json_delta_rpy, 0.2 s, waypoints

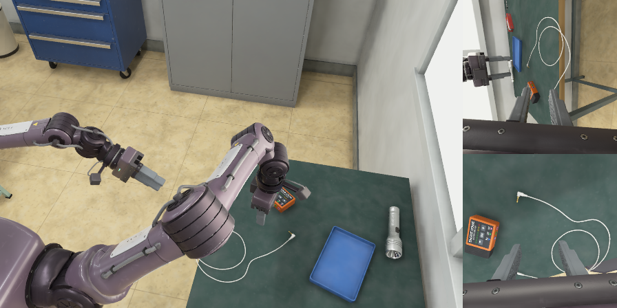R 415 -540 124, 0 1 -100, -97 26 0, 55. L 428 -239 149, -10 -87 -49, 14 48 -87, 27. Camera -195 -558 1011, 66 12 -74, 20 -98 1

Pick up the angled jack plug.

{"right": {"position": {"x": 0.5, "y": -21.3, "z": -16.3}, "rotation": {"roll": -0.6, "pitch": -0.1, "yaw": 18.0}}, "left": {"position": {"x": -26.2, "y": -48.6, "z": -11.6}, "rotation": {"roll": -13.0, "pitch": 5.1, "yaw": 6.0}}}
